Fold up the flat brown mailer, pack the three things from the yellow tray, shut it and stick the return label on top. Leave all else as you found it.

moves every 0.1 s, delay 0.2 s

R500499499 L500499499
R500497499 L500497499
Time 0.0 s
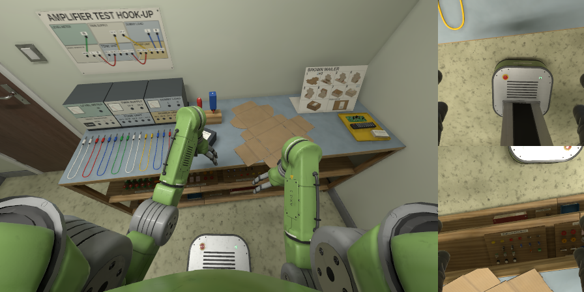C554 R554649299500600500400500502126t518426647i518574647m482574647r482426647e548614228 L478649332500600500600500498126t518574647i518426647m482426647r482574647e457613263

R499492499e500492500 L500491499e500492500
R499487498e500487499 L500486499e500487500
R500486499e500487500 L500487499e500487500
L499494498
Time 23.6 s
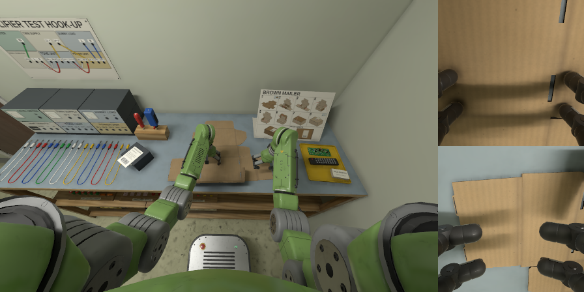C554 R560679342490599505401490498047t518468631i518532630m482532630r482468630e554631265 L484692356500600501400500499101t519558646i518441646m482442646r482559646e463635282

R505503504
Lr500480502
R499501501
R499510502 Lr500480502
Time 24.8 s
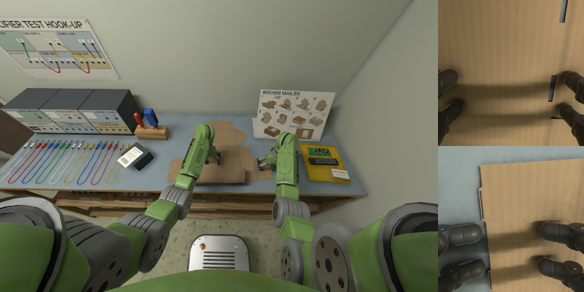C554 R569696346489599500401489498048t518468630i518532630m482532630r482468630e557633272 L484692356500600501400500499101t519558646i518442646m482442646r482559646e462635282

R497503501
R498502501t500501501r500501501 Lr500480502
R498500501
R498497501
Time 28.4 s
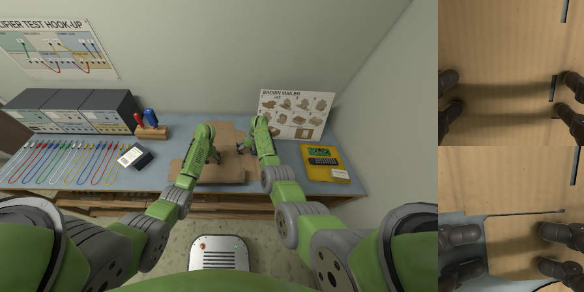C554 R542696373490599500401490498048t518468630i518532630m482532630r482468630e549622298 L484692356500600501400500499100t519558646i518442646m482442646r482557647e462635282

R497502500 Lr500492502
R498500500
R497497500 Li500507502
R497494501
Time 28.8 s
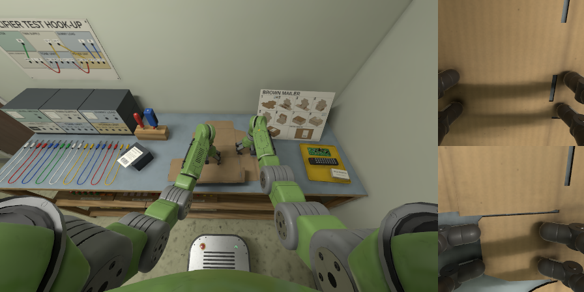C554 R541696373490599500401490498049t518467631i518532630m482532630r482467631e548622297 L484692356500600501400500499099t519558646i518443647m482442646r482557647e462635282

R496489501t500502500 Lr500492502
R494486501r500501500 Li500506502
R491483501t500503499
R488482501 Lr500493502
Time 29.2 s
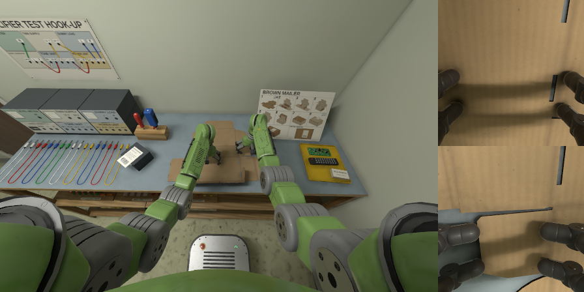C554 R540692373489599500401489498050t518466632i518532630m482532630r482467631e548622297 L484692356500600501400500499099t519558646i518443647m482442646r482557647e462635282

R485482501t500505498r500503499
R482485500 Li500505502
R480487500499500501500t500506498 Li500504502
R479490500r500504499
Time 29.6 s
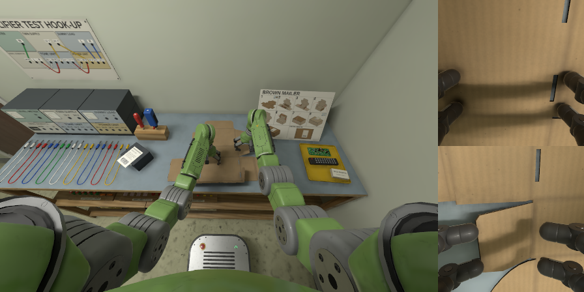C554 R537685373490599501401490498051t518465631i518532630m482532630r482466631e546621296 L484692356500600501400500499099t519558646i518444647m482442646r482558647e462635282

R487493500499500503500t500506499r500503500 Li500503502
R502494501499500507500t500505500
R519503501499500508500
R531518502t500499501r500500501 Lr500495502
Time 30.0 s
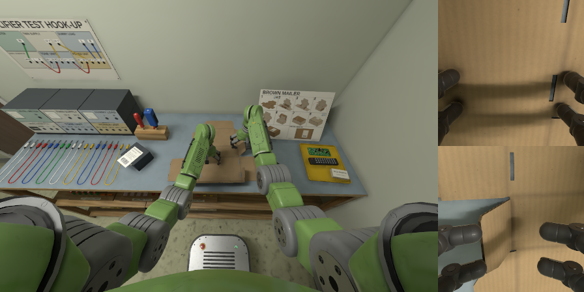C554 R531680373489599500401489498047t518469630i518532630m482532630r482469629e544620297 L484692356500600501400500499099t519558646i518443647m482442646r482557647e462635282

R530533501t500497501r500499501
R520539502r500498500 Lr500496501
R507534501t500498500 Li500504501r500496501
R496520501r500499500 Li500503501
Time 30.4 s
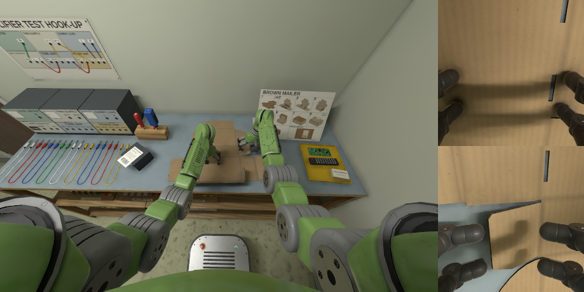C554 R541686373481598499402481498046t518470630i518532630m482532630r482469631e551621297 L484692356500600501400500499100t519558646i518442647m482442646r482556647e462635282

R487507501
R481501501
R477494500 Li500503501r500496502
R474482501500500498500
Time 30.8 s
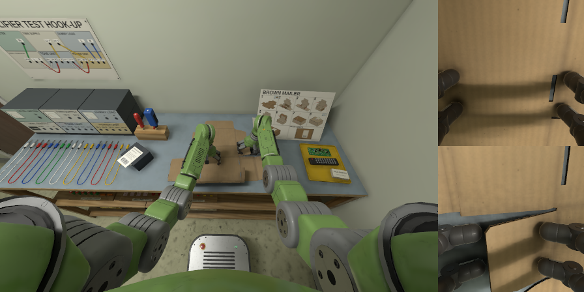C554 R541695373481598499402481498048t518468630i518532630m482532630r482468631e551622298 L484692355500600501400500499099t519558646i518443647m482442646r482557647e462635282

R472474501 Li500502501r500497502
R469476500
R466485500 Lr500497501
R463496500
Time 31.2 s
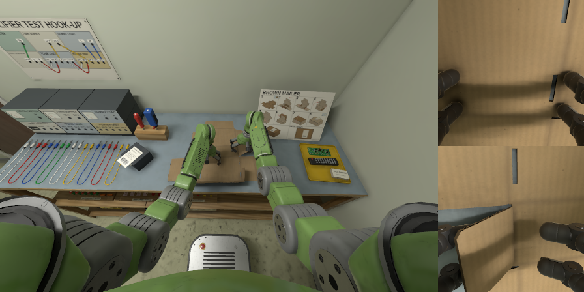C554 R530687373483599500401483498048t518468631i518532630m482532630r482468631e546622296 L484692356500600501400500499099t519558646i518443647m482442646r482557647e462635282

R463505501500500499500 Li500501501
R467514501500500498500
R475519501500500497500 Lr500498501
R484521500500500497500
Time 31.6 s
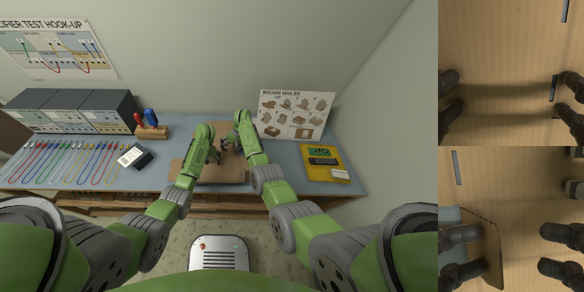C554 R516686373485599500401485498049t518467631i518532630m482532630r482468631e540621297 L485692356500600501400500499099t519558646i518443647m482442646r482557647e462635282

R490517500500500497500
R495512500r500501500 Li500501501
R498506501 Lr500499502
hold
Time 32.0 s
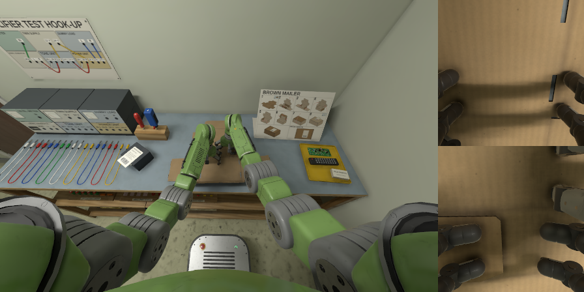C554 R510693372489599500401489498048t518468630i518532630m482532630r482467630e535620299 L485692356500600501400500499100t519558646i518442647m482442646r482557646e463635282

R500497501 Lr500500502
R500481501 Lr500500501
R504463502 L497504498i500500501
R511452501 L497485498r500500501
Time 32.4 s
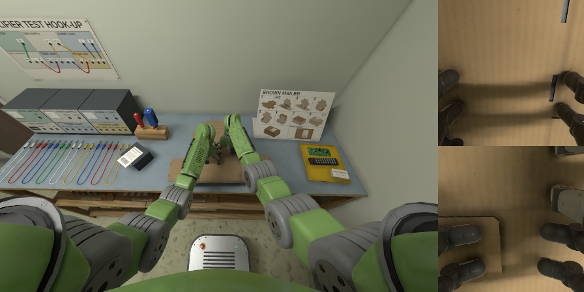C554 R509693372489599500401489498048t518468630i518532630m482532630r482468630e534619299 L484692356500600501400500499099t519558646i518443647m482442646r482557647e462635282

R513458500 L498473498r500502500
R507475498 L500476498
R503491496 Li500500499r500501499
Li500499499
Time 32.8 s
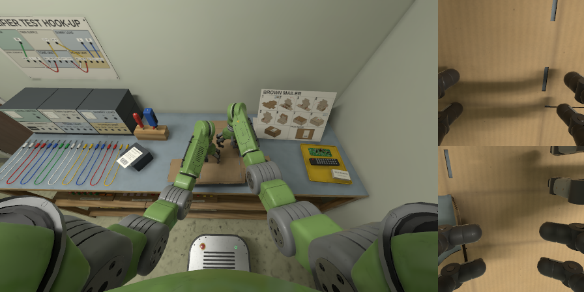C554 R513676371489599500401489498048t518468630i518532630m482532630r482468631e536618295 L484685353500600500400500498100t519558646i518443647m482442646r482557648e463634279

hold
hold
hold
R501499499 L500501501
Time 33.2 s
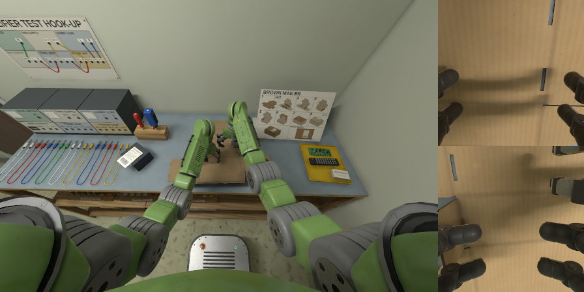C554 R513675371489599500401489498048t518468630i518532630m482532630r482468631e537618296 L484684354500600500400500498100t519558646i518442647m482442646r482558647e463633280

hold
hold
hold
Rt500497505i500505507m500505507r500494507 L498478492503493500500t500494500i500505500m500507500r500495500
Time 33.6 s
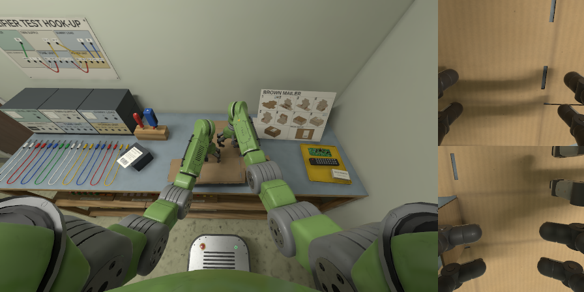C554 R514675371489599500401489498048t518468630i518532630m482532630r482468631e537617296 L484685354500600500400500498100t519558646i518442647m482442646r482558647e463633280

R500501497t500493512i500511515m500511515r500489515 L496457484506484499500t500489500i500511500m500512500r500490500
R500505488501500498500t500486515i500513514m500513514r500486514 L493450475509474498500t500488500i500512500m500513499r500488500
R501509478501500497500t500486511i500512509m500512509r500488509 L489458467511466497500i500512497m500513493r500488497
R501513473501500496500 L483475457512462496500t500496500i500512491m500513488r500488492
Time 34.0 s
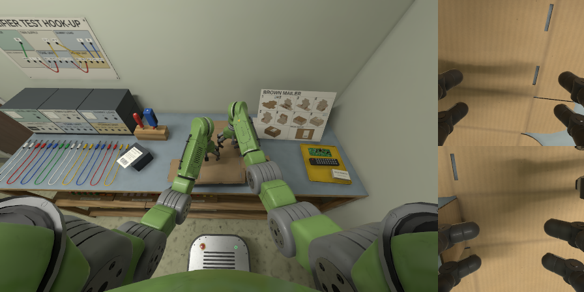C554 R514675370489599500401489498061t518463639i518540641m482540641r482459641e537618295 L483674350500600506401501484086t519550646i518448647m482450646r482552647e462634276

R501513473501500496500t500496501 L478492451512462494500t500497498i500513486m500511486r500487486
R500514473500500496500 L475507448512462492500t500495495i500507491m500505493r500492489
R500514474500500497500t500499499 L474514449512463490500t500492491i500504493m500503495
R500514475500500497500t500499500 L474517449512463489500t500491489i500502496m500501498r500498496
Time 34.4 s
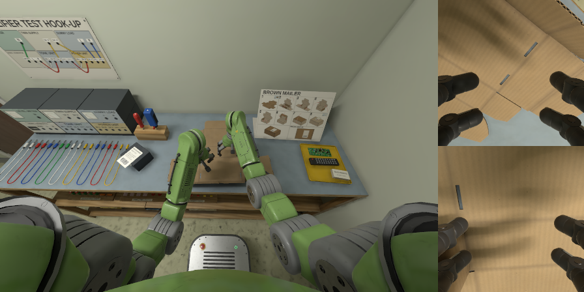C554 R514680361494600501400495498082t518451647i518550646m482550646r482450647e537624287 L476665334500597524423515438062t519543645i518465636m482467633r482535637e456640258

R501513476500500497500 L477515453511466489500t500496494
R501507484500500497500 L486508469507478492500t500498496r500499498
L495503487t500498496
R501501500500500500500 Lt500497499i500502500m500502500r500498500
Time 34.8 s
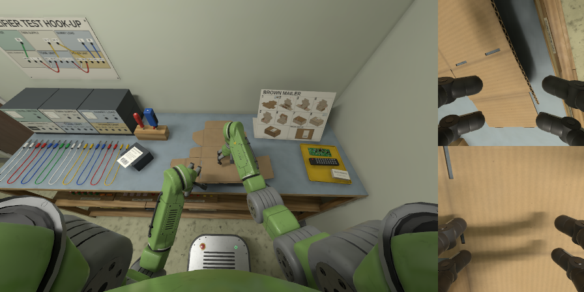C554 R515686351499600501400499498083t518450647i518550646m482550646r482450647e538630278 L466671315499592539464536414051t519535635i518468631m482468630r482532631e446646227

L501501501500500500500t500496501i500507498m500507498r500494498
Lt500499499i500499500m500499500r500501500
Lt500500497i500498500r500502500
Lm500496501
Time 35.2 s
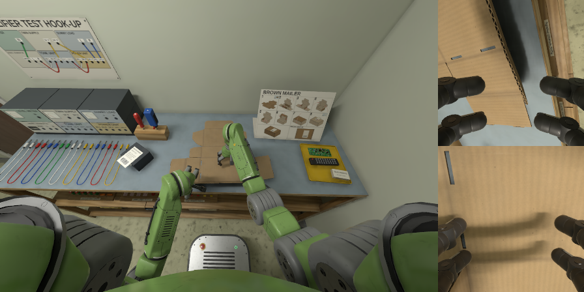C554 R515686351499600502400499498083t518450647i518550646m482550646r482450647e538631277 L465672314500591540467538414046t519532633i518470630m482470630r482530630e445645221

hold
R500499498 L500499498
R499499498 L501499498
hold
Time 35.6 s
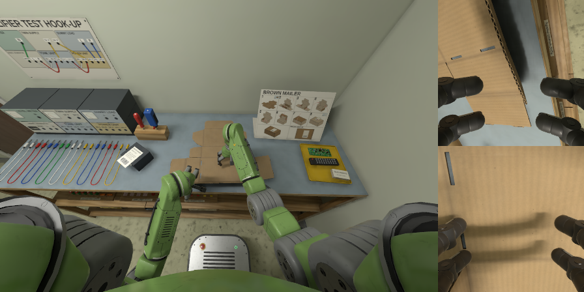C554 R515686351499600502400499498083t518450647i518550646m482550646r482450647e538631277 L465671314500591541467538414048t519532631i518469630m482468630r482531630e445645221

hold
hold
R500509499 L500519506503500500500
R500519499500499500500 L500539515505500501500
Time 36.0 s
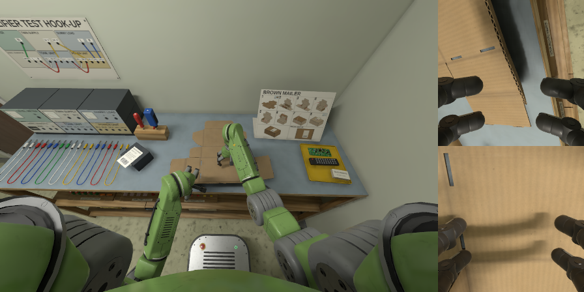C554 R514686350499600502400499498083t518450647i518550646m482550646r482450647e538631276 L466671314500591541467538414048t519532630i518468630m482468630r482532630e444645221

R500520499 L501547526505504503500
R500513500 L503540532503510505500
R500510500 L506523530501515507500
R501514499 L508506523500517508500
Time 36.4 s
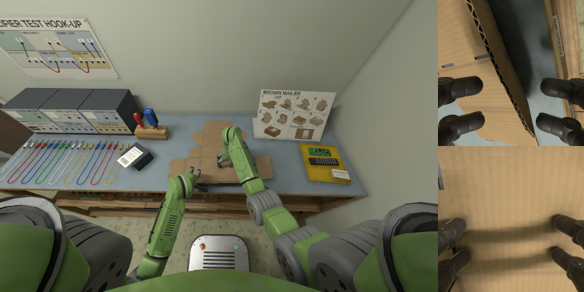C554 R514692351499600502400500497083t518450647i518549646m482550646r482450646e538632277 L466686322498589545463541417048t519532630i518468630m482468630r482532630e445646221

Ri500501501 L509498517500517509500
R502514499i500502501m500501500 L509498513500518509500
Rr500502501 L509499512500518509500
Rr500503501 L509499511500517508500r500498500
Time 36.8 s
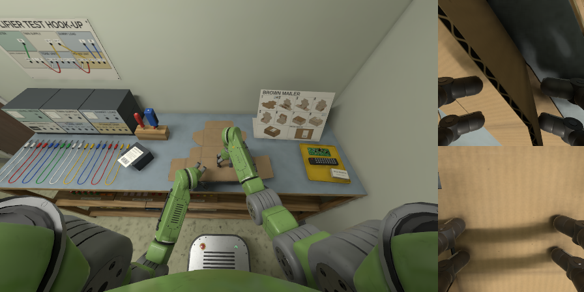C554 R514692352499600502400500497083t519449646i518549646m482549646r482449646e537632279 L469689331498589545440536428048t519532630i518468630m482468630r482533631e447648231

Ri500503502 L509500509499517508500
L509500506499518509500
Rt500502500 L509501505499518509500r500498500
Rr500504501 L509501505500517509500r500497500
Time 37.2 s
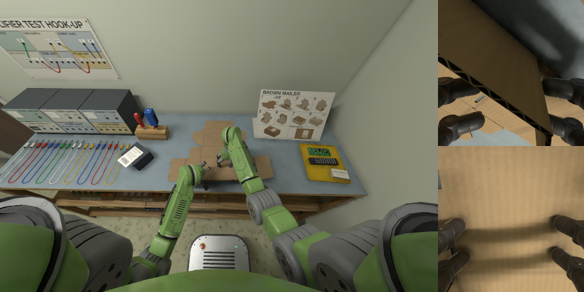C554 R514692352499600502400500497083t519449646i518549646m482549646r482449646e537632278 L472688334499589546423528443048t519532630i518468630m482468630r482533631e448648235

L509501505500517509500
Ri500504502r500504502 L509501505500517509500
Rt500502501 L510501504499517507500
Rr500504502 L512501502499518507500
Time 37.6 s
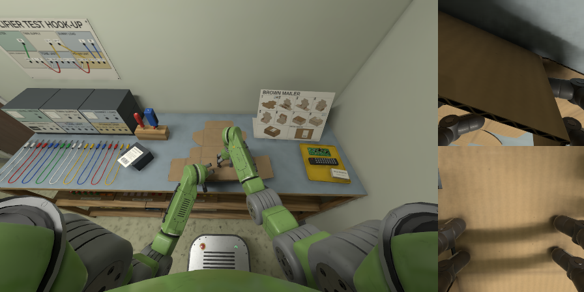C554 R514692352499600502400499497083t519450646i518549646m482550646r482449646e537632279 L476688335499589546407515467048t519532630i518468630m482468630r482532631e449648237

L514502500500518506500
L515502500500516505500r500500499
Ri500505501 L518502499500510502500t499497500r500501500
Rr500505501 L522502498500504498500
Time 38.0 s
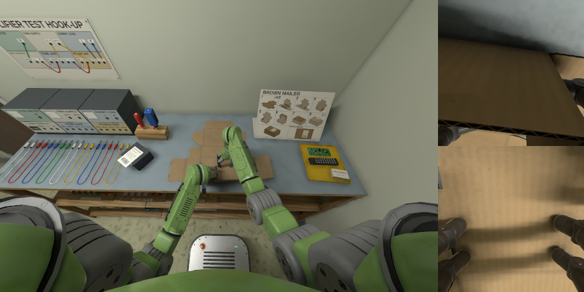C554 R514692352499600502400499497083t519450647i518549647m482550646r482449647e537632279 L481689335501589546401506492050t519534631i518468630m482468630r482531631e449648238

L525503495500500494500
L523503492499500493500t500497499r500501500
Rt500501500i500506501 L515502494499500495500t500497499
Rr500505501 L505501500
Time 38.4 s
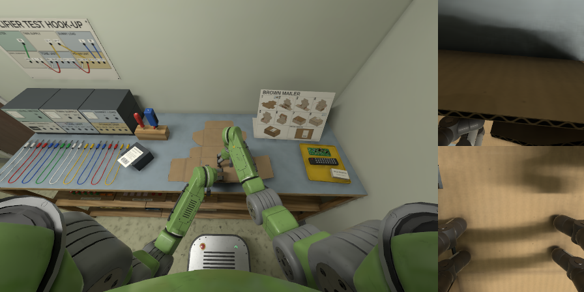C554 R514692352499600502400499497083t519451647i518549647m482550646r482449647e537632278 L490689333507589546400509498048t518532631i518468630m482468630r482531631e449648239

L496499507500500500500
L490497511500500502500
Rt499500499 L480499512500500507500t501500500
Ri500506500 L471501511499499511500
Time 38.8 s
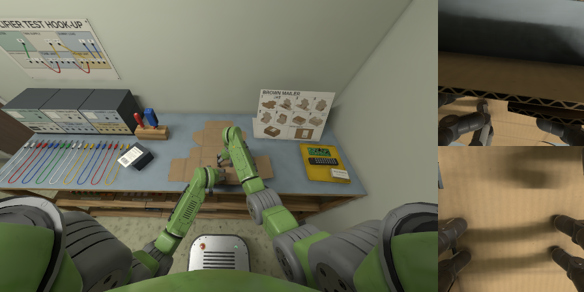C554 R514692352499600502400499497083t519451647i518550647m482550646r482450647e537632279 L491689333509588546401511498046t518530630i518468630m482468630r482532631e449648239

L471501507499499509500t501501500
Rt500499500 L478496502t500502500
L488480492496500500500
L495462483493501498500
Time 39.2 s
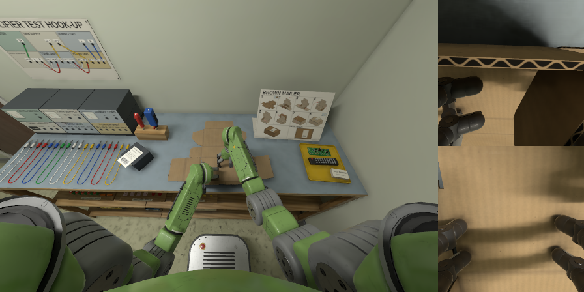C554 R514692352499600502400499497083t518451646i518550646m482550646r482450646e537632278 L480688335499589545400500498046t519530630i518468630m482468630r482532631e449648240

L500452479491501498500
Rt501500501r500505502 L499454481490500498500
L494467500489500498500
L487484522489500498500
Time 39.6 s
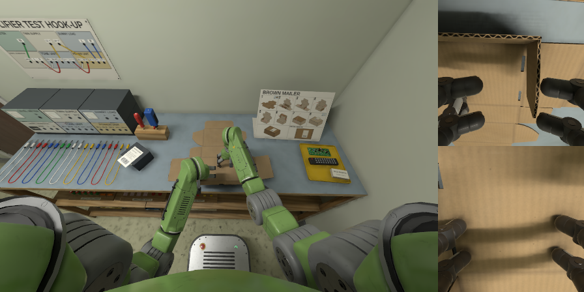C554 R514692352499600502400499497084t518450646i518550646m482550646r482450646e537632278 L478673328502593538400502499048t518532630i518468630m482468630r482532631e450647240

Ri500506501 L483503540489500498500
L481516548490500498500
L480522551490501498500
L480522552490501498500
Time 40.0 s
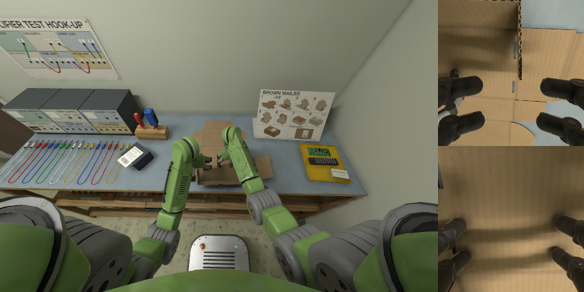C554 R514692352500600502400500497084t518450647i518550646m482550646r482450647e537632278 L473668336505597524400505498048t518532630i518468630m482468630r482532631e454644253

L480522552491500498500
L480522551492500498500
Rt500500499 L481522551492500498500
L482521548492500498500
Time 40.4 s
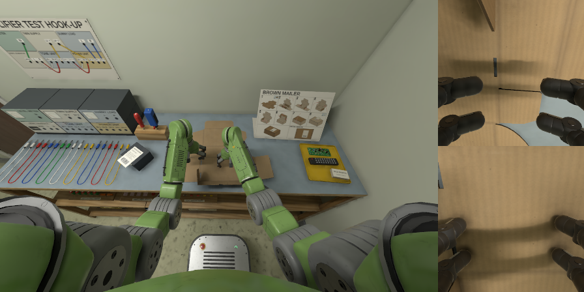C554 R514692352500600502400500497084t519450647i518550646m482550646r482450647e537632278 L465677356508599509400508498048t518532630i518468630m482468630r482532631e454639275

L488514531495500499500
L495506513
hold
hold
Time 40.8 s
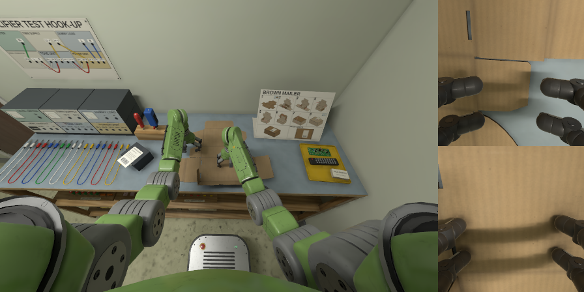C554 R514692352499600502400500497084t519450646i518550646m482550646r482450647e537632278 L459684370511599499401511498048t518532630i518468630m482468630r482532631e451629294

hold
Ri500506501
L501502502
Rr500506501 L501503504
hold
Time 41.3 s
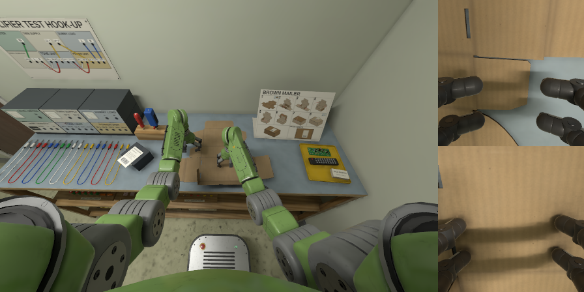C554 R514692352499600502400499497084t519450646i518550646m482550646r482450647e537632278 L459684371510599500401510498048t518532630i518468630m482468630r482532631e451629294

Rt500500501i500507502 L500502503
hold
hold
hold
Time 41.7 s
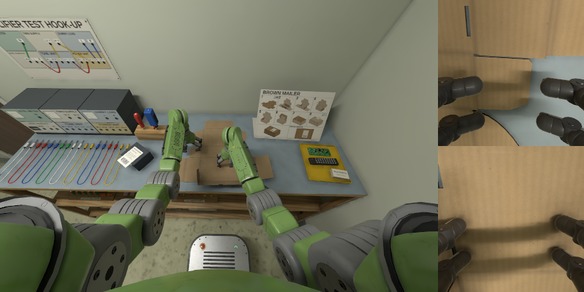C554 R514692352499600502400499497084t519450646i518550646m482550646r482450646e537632278 L460684371510599500401510498048t518532630i518468630m482468630r482532631e451628295

L501521503
L502538504
Ri500506500 L503535502
L503519502
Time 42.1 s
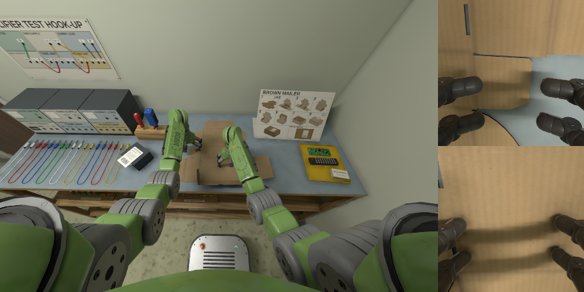C554 R514692352498600502400499497084t519450647i518550647m482550646r482450646e537632278 L460687372510599500401510498048t518532630i518468630m482468630r482532631e452628295

L504509501
L505504501
L505503501
Rt500500499 L505503501t500500501
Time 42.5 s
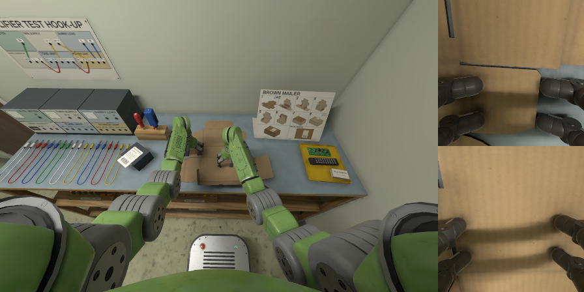C554 R514692352499600502400499497084t519450647i518550647m482550646r482450646e537632278 L461696372510599500401510498048t518532630i518468630m482468630r482532630e452629296

L505503501t500499501r500499501
Rr500506502 Lt500498501
Ri500507500 L503501500499501499500t500497500
Rt500500501 L503499500t500496500r500497500
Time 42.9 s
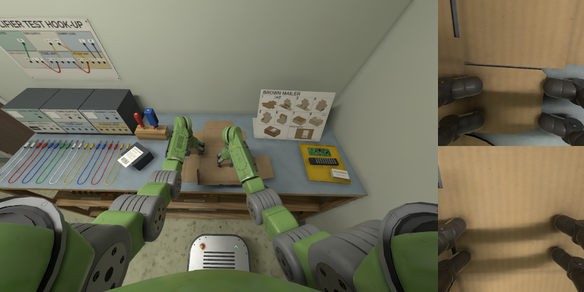C554 R514692352499600502400499497084t519450646i518550647m482550646r482449646e538632278 L462696372510600501400510498050t518534631i518468630m482468630r482534630e453629296

L504496501
L505492501t500495499r500496500
L507487501
L509484501t500494498r500495499
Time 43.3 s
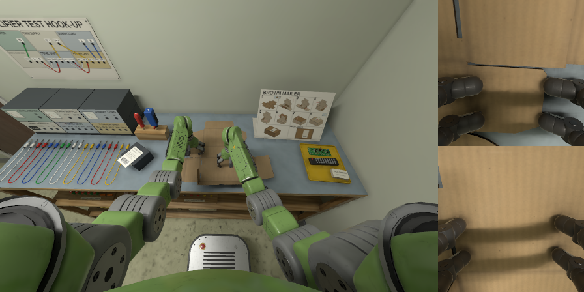C554 R514692352499600502400499497084t519450646i518550646m482550646r482449646e538632278 L463695372510600500401510498051t518535632i518468630m482468630r482534631e453629296

L513483501t500493498
Rr500507501 L516483501r500494498
Rr500508501 L518485501t500492497
Ri500508501 L520488501t500491497r500493498
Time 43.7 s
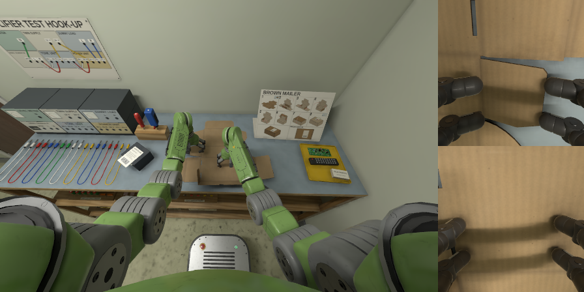C554 R514692352500600502400500497084t519450647i518549646m482550646r482449647e538632278 L464688372510600500400510498051t518535632i518468630m482468630r482535632e454628296

Ri500509501 L522491501
Rt500501499 L519494501499500498500t500493500
L504496501499500495500r500497501
L487499501500500491500t500497502r500500502
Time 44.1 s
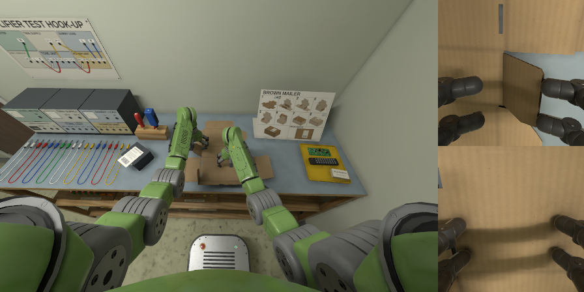C554 R514692352499600502400500497084t519450647i518550646m482550646r482449647e538632279 L470681373510600501400510498047t518531629i518468630m482468630r482530629e457627297

Rt500499500 L473513501t500499502r500502502
Ri500506501 L467528501t500504501r500504501
L474539500499500499500t500505500
Ri500506501r500505502 L486538501t500505500
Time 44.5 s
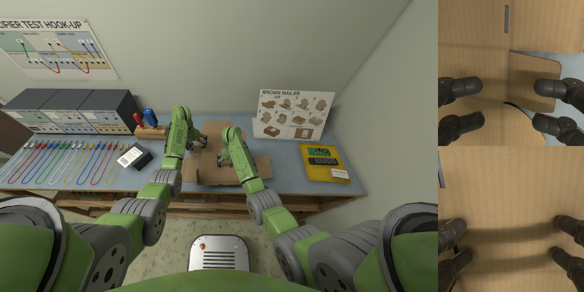C554 R514692352499600502400499497085t519451646i518552646m482550646r482451646e537632278 L466681372517598501402517498042t518526630i518468630m482468630r482528630e452628296

L499526501
Ri500506500 L508512502r500501500
L516503501
L521499501
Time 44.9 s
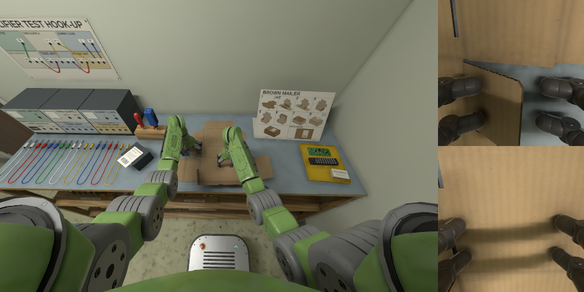C554 R514692352499600502400499497084t519450646i518550647m482550646r482450646e538632278 L460694372518598500402518498047t518531631i518468630m482468630r482531630e450629296

L525487502500500501500
L526477502500500503500
Ri500506501 L530475502
L533481502
